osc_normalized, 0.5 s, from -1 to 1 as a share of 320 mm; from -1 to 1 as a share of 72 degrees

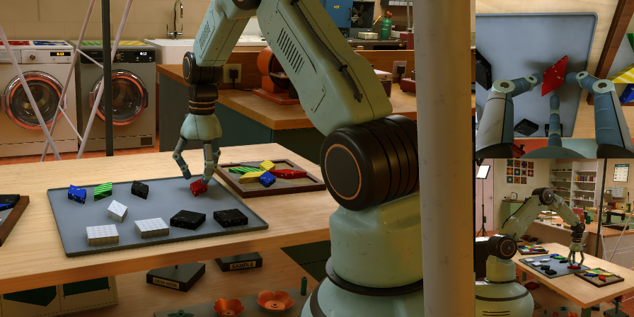R 299 -459 894, -1 1 -100, -100 1 1, 43, tips 0 -30 146, 26 15 146, -25 14 146. Base. Camera 82 788 1314, 10 -95 -29, -99 -12 4

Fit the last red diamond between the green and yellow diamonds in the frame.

[0.002, 0.005, -0.022, 0.000, 0.000, 0.000, 0.39, 0.000, 0.000, 0.000, 0.000, 0.000, 0.000, 0.000, 0.000, 0.000, 0.000, 0.000, 0.000]
